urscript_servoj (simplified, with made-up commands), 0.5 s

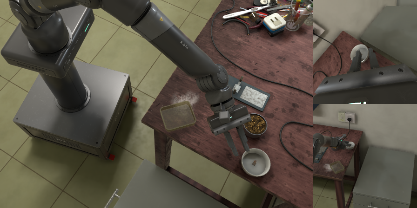R joints 18 46 10 84 -99 33 -54, 830 -267 85, 60 -60 -53, -77 -61 -18, 24. Camera 686 -593 928, -14 42 -90, 95 30 -1
servoj([0.3163, 0.8006, 0.1749, 1.4689, -1.7289, 0.5768, -0.9419])
rq_move(200)

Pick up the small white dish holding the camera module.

servoj([0.3146, 0.8163, 0.1697, 1.4548, -1.7408, 0.5742, -0.9331])
